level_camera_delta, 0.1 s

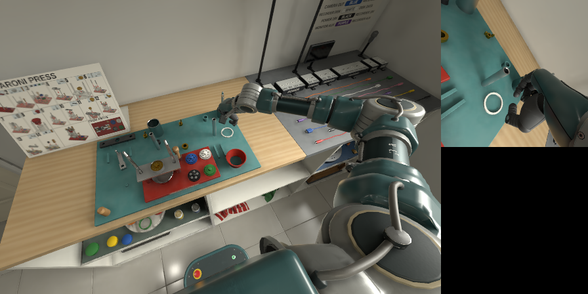R 34 547 510, 12 99 10, -65 0 76, 6, tips 18 30 107, 18 59 108, 6 43 74, -10 40 66, -22 39 60. Base. Camera 642, 0 83 56, 100 0 0

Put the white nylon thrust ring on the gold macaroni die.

R500500500500500500495t500503500i501496500m500500500r500500500l500500500
